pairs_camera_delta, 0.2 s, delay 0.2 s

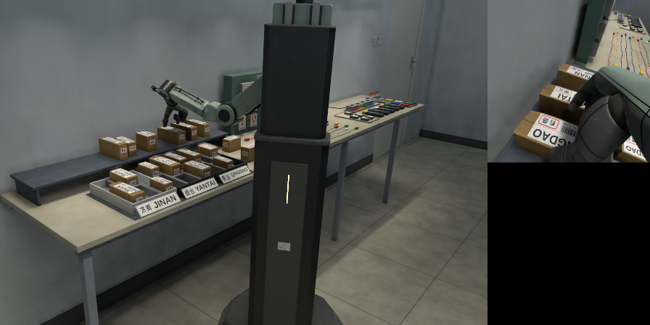R -367 -204 2218, -36 76 55, 62 -25 75, 43, tips 20 14 149, 19 99 150, 8 53 89, -13 48 80. Base. Camera 666, 3 -94 -34

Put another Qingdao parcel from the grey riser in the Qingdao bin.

position x=-3 y=+30 z=+12 grip=-1 thumb thumb_x=+0 thumb_y=+0 thumb_z=+0 index index_x=+0 index_y=+0 index_z=+0 middle middle_x=+0 middle_y=+0 middle_z=+0 ring ring_x=+0 ring_y=+0 ring_z=+0
